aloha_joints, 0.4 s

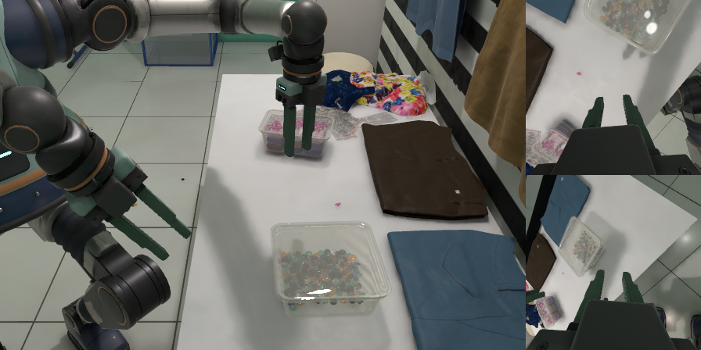R joints 140 -6 -140 106 -21 11 -117, 418 94 219, 24 47 -85, -15 -85 -51, 28. L joints -7 79 16 114 83 -103 12, 330 440 171, 0 0 -100, -16 -99 0, 30. Torso joints 47. Camera 840 -161 656, -58 58 -57, 71 71 0
[-0.115, 1.370, 0.274, 1.988, 1.453, -1.792, 0.207, 0.37, 2.446, -0.109, -2.438, 1.844, -0.375, 0.199, -2.040, 0.35, 0.047]

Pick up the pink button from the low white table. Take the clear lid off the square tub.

[-0.109, 1.368, 0.180, 1.816, 1.392, -1.685, -0.026, 0.37, 2.369, -0.222, -2.481, 1.982, -0.234, -0.345, -2.058, 0.35, 0.048]
